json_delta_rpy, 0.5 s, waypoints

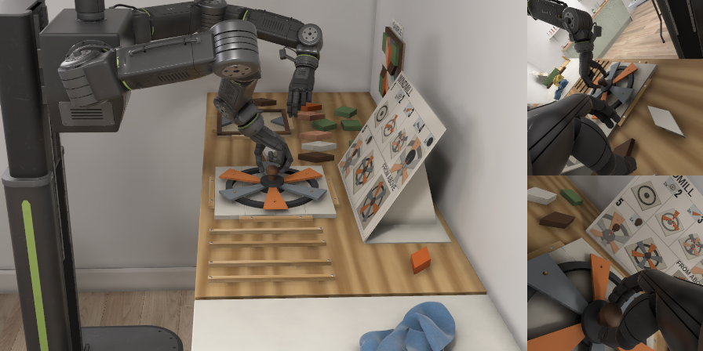R 463 -20 65, -1 -1 -100, 100 2 -1, 35, tips 11 16 104, 20 63 105, 5 63 105, -8 34 53, -18 33 48. L 546 242 123, 0 -2 -100, 33 94 -2, 49, tips 13 -9 104, 20 -70 105, 6 -70 105, -9 -34 55, -18 -33 50. Base. Camera 339 -1679 787, 6 91 -41, 100 -6 1

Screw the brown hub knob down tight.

{"right": {"position": {"x": 0.6, "y": -2.6, "z": 0.3}, "rotation": {"roll": 0.2, "pitch": -0.9, "yaw": 43.0}, "grip": 0.30, "thumb": {"thumb_x": 0.9, "thumb_y": 4.3, "thumb_z": 0.5}, "index": {"index_x": 0.0, "index_y": -6.4, "index_z": 0.0}, "middle": {"middle_x": 0.0, "middle_y": -3.9, "middle_z": 0.0}, "ring": {"ring_x": 0.0, "ring_y": 0.0, "ring_z": 3.0}, "little": {"little_x": 0.0, "little_y": 0.0, "little_z": 1.5}}, "left": {"position": {"x": 0.1, "y": -0.7, "z": 0.1}, "rotation": {"roll": 0.1, "pitch": 0.0, "yaw": 0.0}, "thumb": {"thumb_x": 0.1, "thumb_y": -0.1, "thumb_z": 0.0}, "index": {"index_x": -0.1, "index_y": -0.3, "index_z": 0.1}, "middle": {"middle_x": 0.0, "middle_y": -0.1, "middle_z": 0.0}, "little": {"little_x": 0.2, "little_y": 0.0, "little_z": 0.1}}, "base": {"forward": -0.1, "left": -0.1, "turn_left": 0.0}}
